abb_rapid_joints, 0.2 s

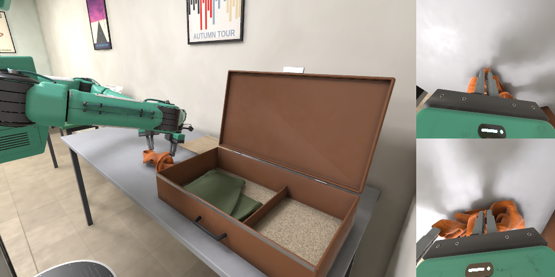R joints 75 14 -93 61 -89 85 47, 658 -60 857, -23 3 -97, 0 -100 -3, 6. L joints 80 27 -103 83 -87 66 109, 622 87 861, -7 -17 -98, 81 -59 4, 6. Torso joints 690. Base. Camera 29 -970 1345, 66 67 -35, 71 -71 -1
T_ROB_R: MoveAbsJ [74.8,13.6,-92.5,61.0,-89.1,85.2,46.7], vmax, fine, tool0;
T_ROB_R: g_MoveTo 6.1;
T_ROB_L: MoveAbsJ [80.4,26.6,-102.7,82.8,-87.4,66.1,108.6], vmax, fine, tool0;
T_ROB_L: g_MoveTo 5.9;
Set_torso [689.6];
Set_base [0.0,0.0,0.0];

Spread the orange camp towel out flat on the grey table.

T_ROB_R: MoveAbsJ [77.3,16.0,-91.8,66.4,-88.6,86.8,49.7], vmax, fine, tool0;
T_ROB_R: g_MoveTo 7.3;
T_ROB_L: MoveAbsJ [84.1,28.3,-102.8,85.6,-85.9,69.1,105.4], vmax, fine, tool0;
T_ROB_L: g_MoveTo 7.3;
Set_torso [688.8];
Set_base [0.0,0.1,0.0];
